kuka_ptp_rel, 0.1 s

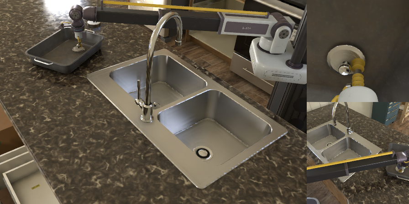R joints -11 93 305 302 0 -93 0, 1114 216 181, 0 0 -100, 20 -98 0, 40. Torso joints 563. Camera 540 1726 1056, 8 -78 -62, -99 -14 5

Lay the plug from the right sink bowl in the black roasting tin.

PTP_REL {A1 0.14, A2 0.40, A3 0.1, A4 0.1, A5 -0.01, A6 -0.40, A7 -0.14}
